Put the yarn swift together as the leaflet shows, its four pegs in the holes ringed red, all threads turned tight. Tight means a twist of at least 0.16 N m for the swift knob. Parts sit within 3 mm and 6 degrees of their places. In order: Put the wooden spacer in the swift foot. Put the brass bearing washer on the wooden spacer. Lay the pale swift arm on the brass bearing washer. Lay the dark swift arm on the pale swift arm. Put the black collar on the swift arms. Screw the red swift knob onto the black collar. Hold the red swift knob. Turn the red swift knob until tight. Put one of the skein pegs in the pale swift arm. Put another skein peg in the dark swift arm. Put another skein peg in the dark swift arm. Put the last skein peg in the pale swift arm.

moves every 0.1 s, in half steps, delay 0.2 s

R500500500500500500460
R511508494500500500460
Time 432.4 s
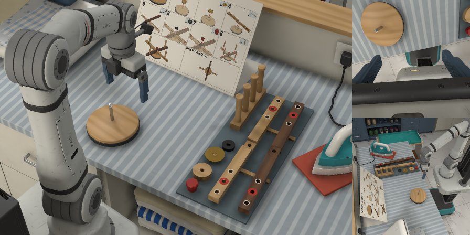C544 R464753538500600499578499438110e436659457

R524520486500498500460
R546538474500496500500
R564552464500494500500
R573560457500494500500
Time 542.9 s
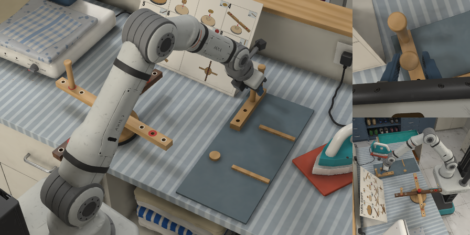C544 R554793581534587536573500431030e484685507

hold
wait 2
R500496500
R499480498
R499462498
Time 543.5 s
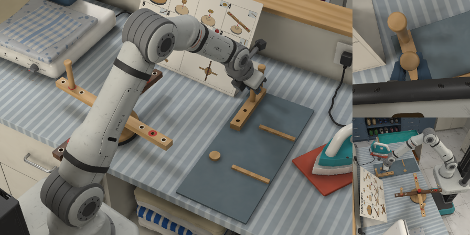C544 R554793581534587536573500431017e484685507

R496444498500502500500
R489432496
R463428486500506500500
R436434474500510500500
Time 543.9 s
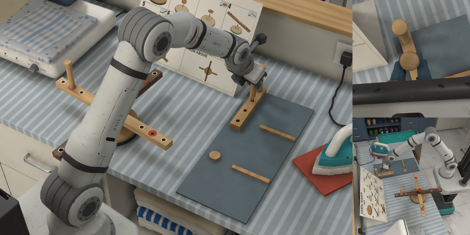C544 R554786581534587536572500431017e481682505

R414454466500510500500
R403476462498510501500
R399488460498510501500
R398490461498512501500
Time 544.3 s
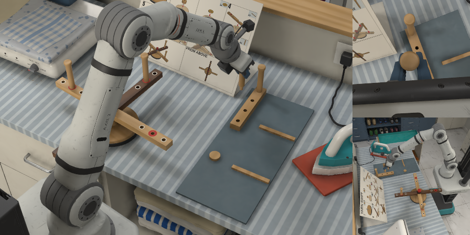C544 R540773575537587534568500426017e466670494

R398490461500512500500
R398490461501512502500
R398490459500510503500
R398490459498510501500
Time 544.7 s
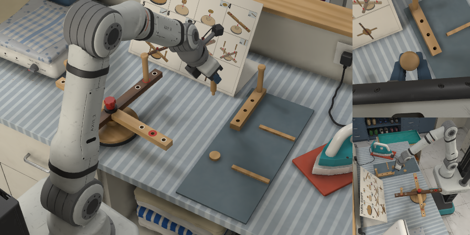C544 R521771568540587531562500421017e456665487

R398492461498510501500
R396494463498512501500
R396496460498512501500
R396496460500510503500
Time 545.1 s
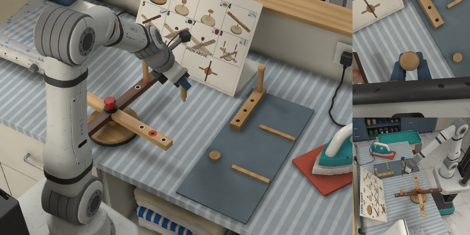C544 R500768559542587528556500417017e445661475

R396500460500510503500
R396504460498510501500
R395506461498512501500
R395508461500512503500
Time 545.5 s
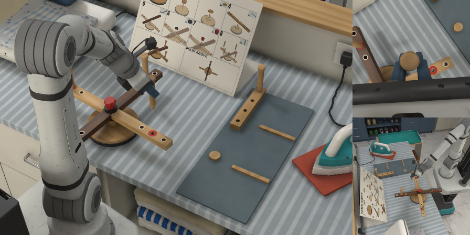C544 R475767549544587524548500412017e437659462

R396508460500510503500
R396508460498510501500
R396510460498512501500
R396510463498512501500
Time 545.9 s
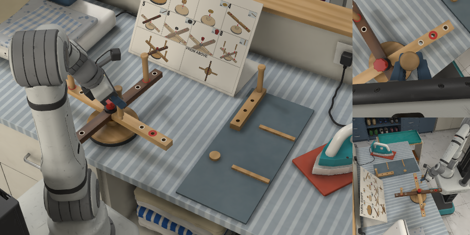C544 R456768542546586521541500409017e437659457

R399510463497510502500
R404510464498510504500
R429518472
R456526484498504501500
